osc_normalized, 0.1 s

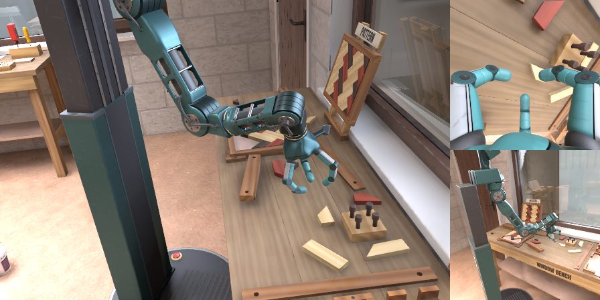R 528 -80 864, 32 -12 -94, 29 -93 21, 52, tips 0 -34 139, 30 17 139, -29 17 138. Base. Camera 629 -975 1479, -31 82 -48, 95 30 -10

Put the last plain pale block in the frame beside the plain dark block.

[0.000, 0.000, 0.000, 0.000, 0.000, 0.000, 0.30, 0.000, 0.000, 0.000, 0.000, 0.000, 0.000, 0.000, 0.000, 0.000, 0.052, -0.001, -0.044]
